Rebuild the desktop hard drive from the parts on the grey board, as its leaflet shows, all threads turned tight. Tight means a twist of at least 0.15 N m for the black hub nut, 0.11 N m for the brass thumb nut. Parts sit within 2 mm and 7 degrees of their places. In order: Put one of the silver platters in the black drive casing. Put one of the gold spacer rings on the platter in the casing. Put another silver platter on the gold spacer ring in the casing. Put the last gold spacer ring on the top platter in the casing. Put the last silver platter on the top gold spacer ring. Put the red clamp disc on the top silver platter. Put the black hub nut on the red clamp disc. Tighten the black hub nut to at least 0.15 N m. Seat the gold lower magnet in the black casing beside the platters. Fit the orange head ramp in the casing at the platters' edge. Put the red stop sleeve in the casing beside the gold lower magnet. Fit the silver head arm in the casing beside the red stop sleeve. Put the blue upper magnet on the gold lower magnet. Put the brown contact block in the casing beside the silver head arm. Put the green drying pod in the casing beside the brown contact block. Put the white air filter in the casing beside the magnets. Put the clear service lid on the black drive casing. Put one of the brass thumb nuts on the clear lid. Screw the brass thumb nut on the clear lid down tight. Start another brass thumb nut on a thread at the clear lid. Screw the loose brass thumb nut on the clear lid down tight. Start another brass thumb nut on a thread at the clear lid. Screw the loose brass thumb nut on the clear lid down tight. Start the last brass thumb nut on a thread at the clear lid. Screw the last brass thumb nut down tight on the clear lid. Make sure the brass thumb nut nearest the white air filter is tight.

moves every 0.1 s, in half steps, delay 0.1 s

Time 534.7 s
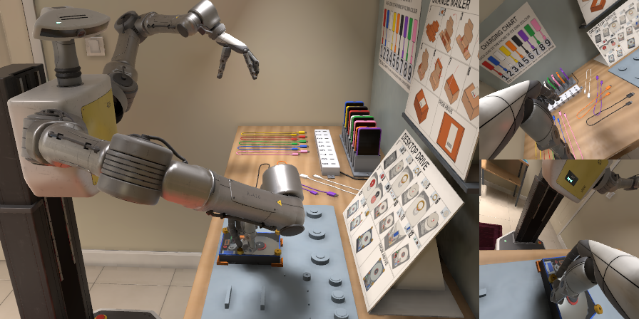C522 R499655481498600503436496577000t518538623i519560624m507548568r489546560e458576414 L497584639500600500400500509103t509510633i525388635m506387635r489387631e399547688

hold
Rt500499499i500502500
Rt500499500
Rt499495500i499506500m500500501r500500501
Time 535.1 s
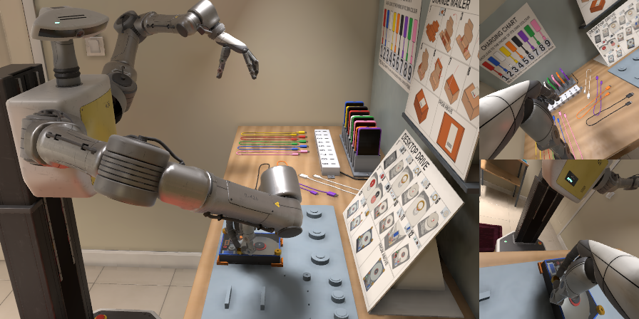C522 R498655480497600503437496577002t517537623i519561624m507548568r489546560e457576413 L496584638500600500400500509103t509510633i525388635m506387635r489387631e399547688

Rt499493499i499511499m500499506r500498505
Rt498491499i498513499r500499506
Rt499490499i499511499m500500506r500499506
Rt499490500i499509500m499500506r500499506
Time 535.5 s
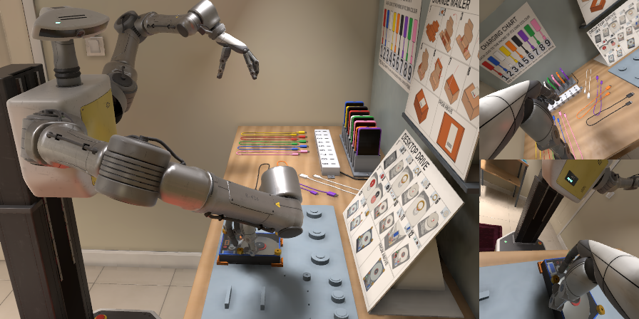C522 R498655480497600503436496577015t516529622i518573623m507547573r489545565e458576413 L497584638500600500400500509103t509510633i525388635m506387635r489387631e399547688

Rt498489502i499509501m499500506
Rt498489506i499510505r500499503
Rt498490506i499509506m500500502
Rt499495503
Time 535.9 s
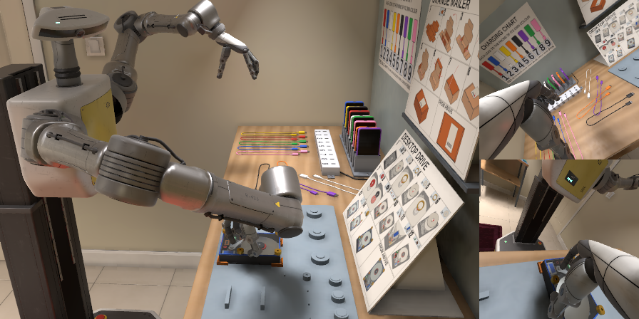C522 R498655480497600503436496577031t514518625i516583625m506547579r489544570e458576413 L497584638500600500400500509103t509510633i525388635m506387635r489387631e399547688

Rt499497501
Rt500498500
Rt500499500
R502498496t500501500
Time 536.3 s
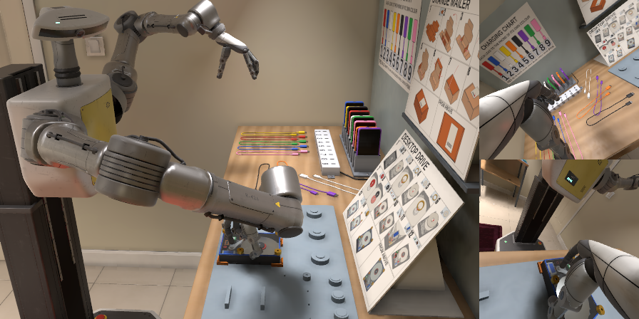C522 R498655480497600503436496577040t513511628i516589629m507547580r489544571e458576413 L497584638500600500400500509103t509510633i525388635m506387635r489387631e399547688

R502492496
R499478496t500501500
R497460492500496500500
R486448475500486500500e486458495
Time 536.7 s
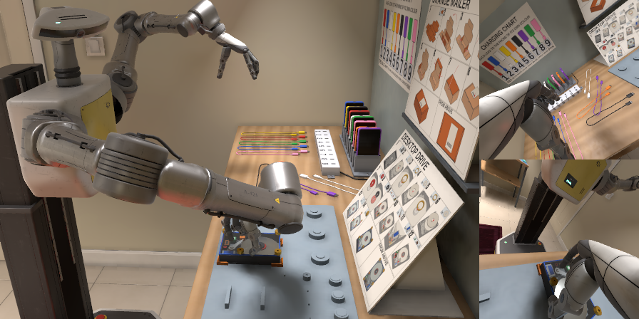C522 R498653480497600503436496577039t513513628i516589629m507547580r489544571e457575413 L497584638500600500400500509103t509510633i525388635m506387635r489387631e399547688

R470448450500472500500
R457454430500458500500
R448460414500450500500
R444462409500446503500
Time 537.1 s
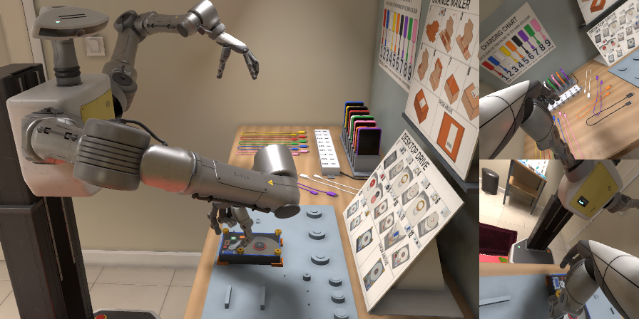C522 R492642471498600503424497565039t513513628i516589629m507547580r489544571e451568409 L496584639500600500400500509103t509510633i525388635m506387635r489387631e399546688

R443464408498446504500
R453468420498454504500
R464478439497464502500
R480490463497478502500
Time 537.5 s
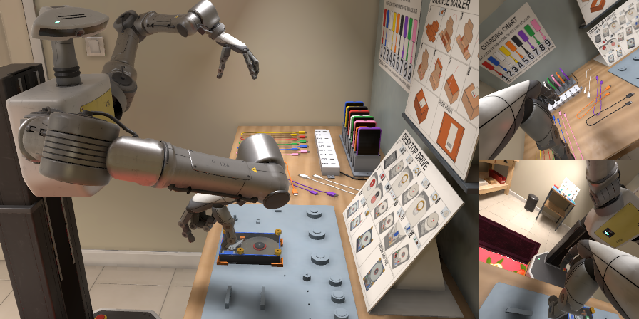C522 R480633452497600502405497531039t513513628i516589629m507547580r489544571e441563404 L496584638500600500400500509103t509510633i525388635m506387635r489387631e399546688

R494498482
hold
R502504496
hold
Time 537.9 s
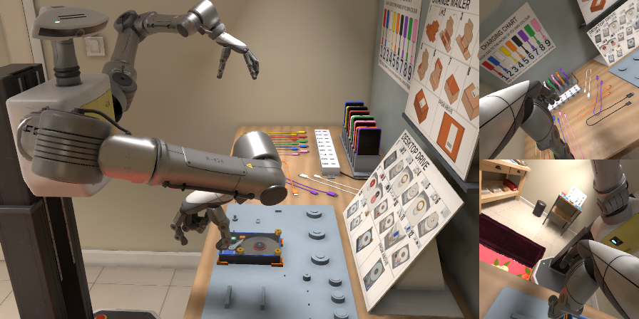C522 R478632449496600501403496525039t513513628i516589629m507547580r489544571e439562403 L497584639500600500400500509103t509510633i525388635m506387635r489387631e399546688

hold
hold
hold
hold
